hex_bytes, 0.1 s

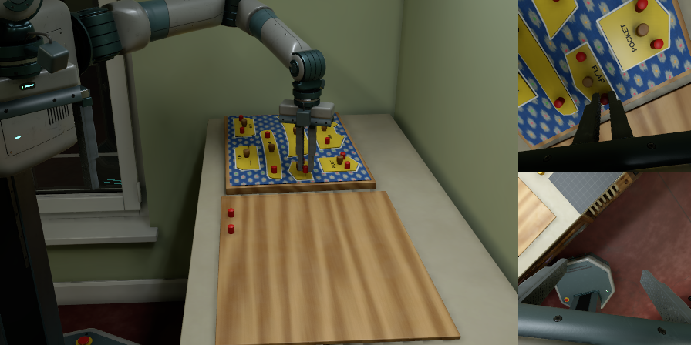R -288 346 683, 0 100 0, -75 0 -67, 128. L 109 622 1373, 0 100 0, 96 0 -29, 14. Base. Camera 677, -1 42 91, 100 2 0

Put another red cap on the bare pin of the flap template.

8008008008008008000008017FE81C800800800FFF800800800
